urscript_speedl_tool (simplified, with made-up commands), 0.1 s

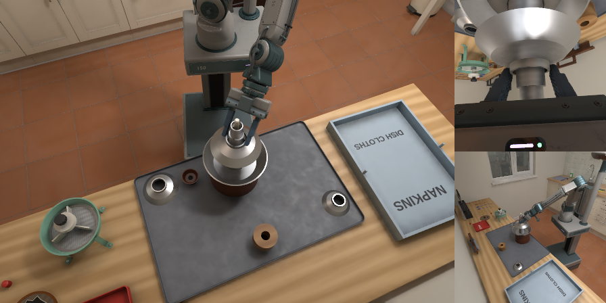R 27 682 424, -33 67 -66, 89 0 -45, 57. Camera 929, 0 88 48, 100 0 0

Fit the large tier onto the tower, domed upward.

speedl(in_tool([0.008, 0.001, 0.008, 0.00, 0.00, 0.00]), a=5)
rq_move(150)
